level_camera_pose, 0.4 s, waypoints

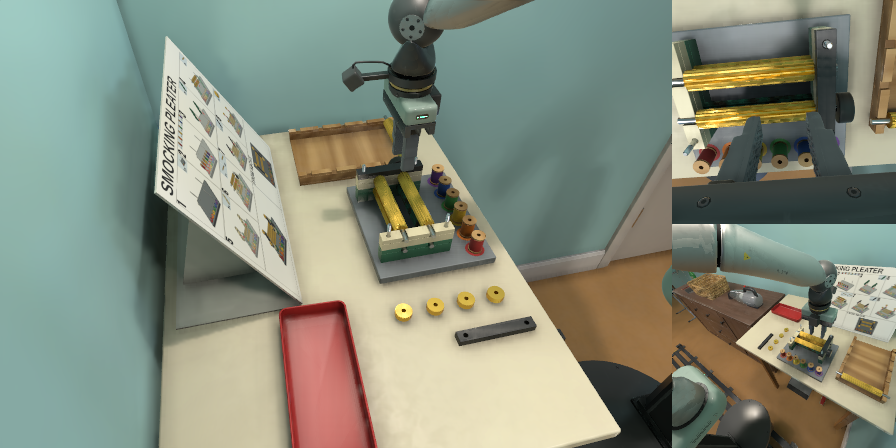R 105 473 630, 0 100 -1, -21 1 98, 35. Camera 612, -1 71 71, 100 1 0
R526618408500600499479501598035

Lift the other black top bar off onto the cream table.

R522618417500600500478500598035
